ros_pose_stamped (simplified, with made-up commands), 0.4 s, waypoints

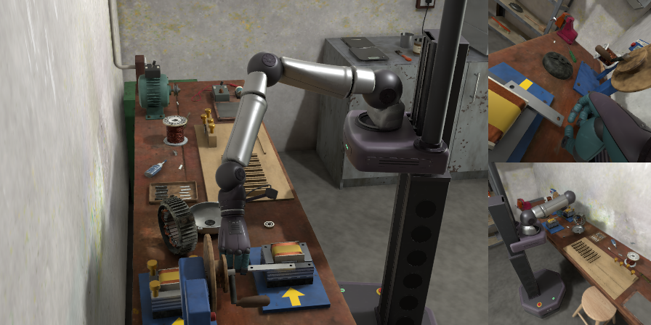R 441 459 69, -1 4 -100, -16 99 4, 0, tips 17 36 107, 19 57 108, 6 44 74, -10 40 66, -21 39 60. Base. Camera 387 1650 994, 4 -89 -46, -100 -5 2
pose: {position: {x: 0.4413, y: 0.4586, z: 0.0690}, orientation: {x: 0.081, y: -0.997, z: -0.021, w: 0.004}}
gripper: {position: 0.0000}
thumb: {thumb_x: 0.0173, thumb_y: 0.0362, thumb_z: 0.1067}
index: {index_x: 0.0189, index_y: 0.0566, index_z: 0.1081}
middle: {middle_x: 0.0063, middle_y: 0.0436, middle_z: 0.0742}
ring: {ring_x: -0.0100, ring_y: 0.0401, ring_z: 0.0659}
little: {little_x: -0.0212, little_y: 0.0385, little_z: 0.0595}
base: {forward: 0.0000, left: 0.0000, turn_left: 0.000}

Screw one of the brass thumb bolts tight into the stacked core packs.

pose: {position: {x: 0.4321, y: 0.4571, z: 0.0606}, orientation: {x: 0.080, y: -0.997, z: -0.022, w: 0.002}}
gripper: {position: 0.0006}
thumb: {thumb_x: 0.0179, thumb_y: 0.0406, thumb_z: 0.1043}
index: {index_x: 0.0190, index_y: 0.0520, index_z: 0.1058}
middle: {middle_x: 0.0063, middle_y: 0.0436, middle_z: 0.0731}
ring: {ring_x: -0.0100, ring_y: 0.0402, ring_z: 0.0649}
little: {little_x: -0.0212, little_y: 0.0390, little_z: 0.0580}
base: {forward: 0.0001, left: -0.0001, turn_left: 0.000}
